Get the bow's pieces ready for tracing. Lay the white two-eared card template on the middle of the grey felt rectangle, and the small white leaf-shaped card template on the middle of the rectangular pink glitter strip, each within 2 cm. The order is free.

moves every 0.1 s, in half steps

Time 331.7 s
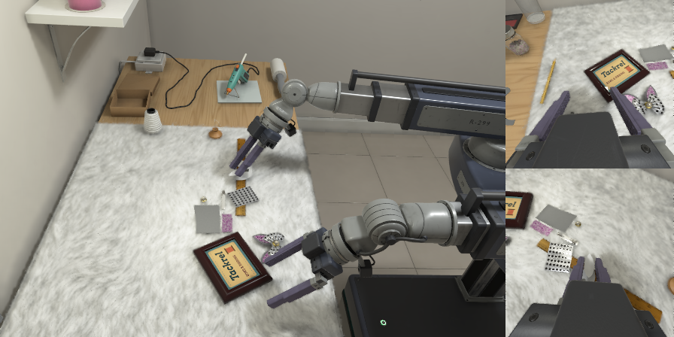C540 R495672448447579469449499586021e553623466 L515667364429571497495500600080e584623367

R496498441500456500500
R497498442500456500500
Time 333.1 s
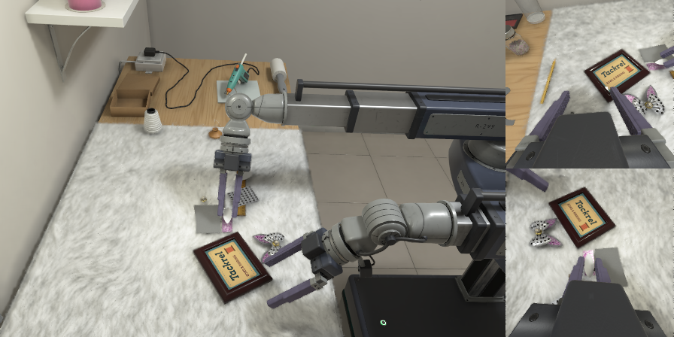C540 R493674412495582443400500509021e521623449 L515667364429571497495500600080e584623367

R501504487504488500500
hold
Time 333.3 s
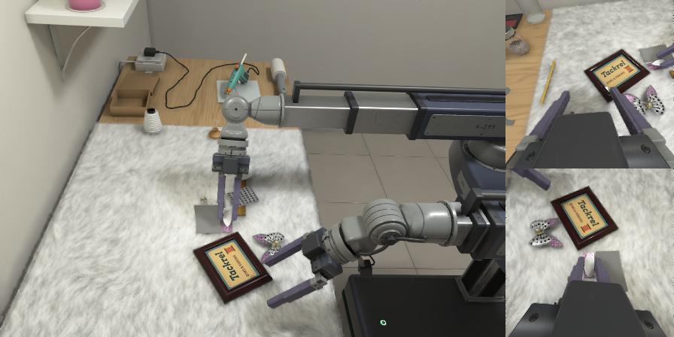C540 R493675410498583444400500504021e519623447 L515667364429571497495500600080e584623367

hold
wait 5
R500500500502500499500
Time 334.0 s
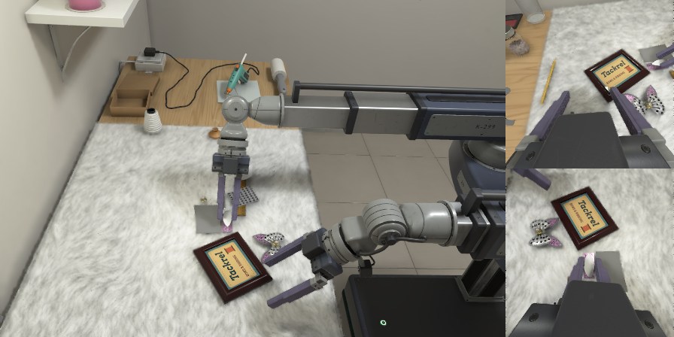C540 R493675410498583444400500503021e519623447 L515667364429571497495500600080e584623367

R502504499506500498500
R501510497510500498500
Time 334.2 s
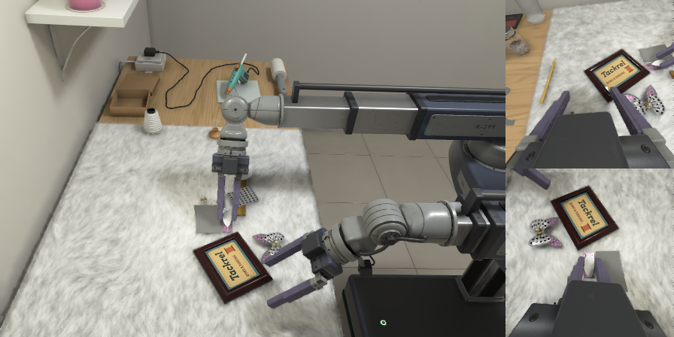C540 R493675410498583445400500503021e519623446 L515667364429571497495500600080e584623367

R501512497513500499500
R499512498512500502500
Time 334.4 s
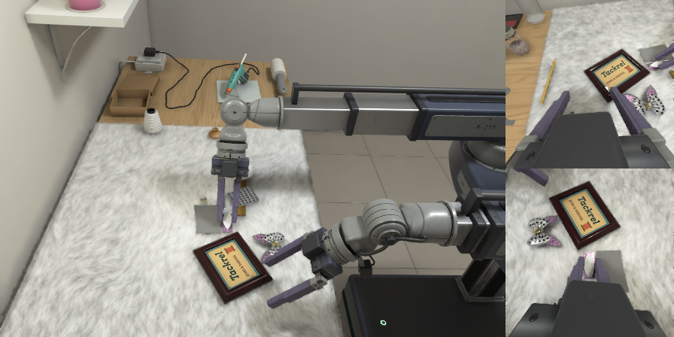C540 R493677410499586449400501504021e518623444 L515667364429571497495500600080e584623367

R500508500509500500508
hold
